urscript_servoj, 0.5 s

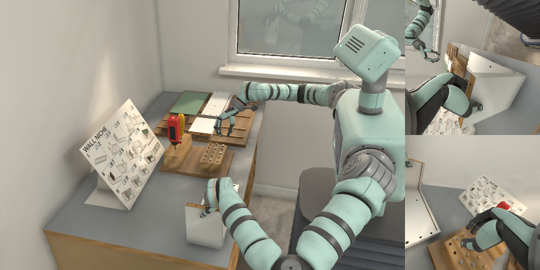R joints 33 64 -22 116 89 -70 44, 483 -223 192, 0 26 -96, 91 40 11, 19, tips 13 23 105, 20 55 105, 5 56 105. L joints 43 66 -42 117 93 -62 -36, 466 185 144, 49 6 -87, 7 99 11, 11, tips 11 -25 104, 19 -50 104, 5 -49 104. Torso joints 272. Base. Camera 268 936 912, 22 -82 -52, -97 -25 -2
servoj([0.5802, 1.1135, -0.3796, 2.0187, 1.5454, -1.2256, 0.7649]) # right
rq_move(194) # right
set_thumb([0.013, 0.023, 0.105]) # right
set_index([0.020, 0.055, 0.105]) # right
set_middle([0.005, 0.056, 0.105]) # right
servoj([0.7559, 1.1494, -0.7376, 2.0414, 1.6270, -1.0748, -0.6347]) # left
rq_move(219) # left
set_thumb([0.011, -0.025, 0.104]) # left
set_index([0.019, -0.050, 0.104]) # left
set_middle([0.005, -0.049, 0.104]) # left
set_torso([0.272])
set_base([0.000, 0.000, 0.0000])

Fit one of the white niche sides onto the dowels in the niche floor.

servoj([0.5789, 1.1171, -0.3776, 2.0263, 1.5444, -1.2260, 0.7704]) # right
rq_move(193) # right
servoj([0.7557, 1.1561, -0.7356, 2.0495, 1.6269, -1.0742, -0.6309]) # left
rq_move(254) # left
set_thumb([0.019, -0.069, 0.076]) # left
set_index([0.016, -0.030, 0.094]) # left
set_middle([0.004, -0.030, 0.093]) # left
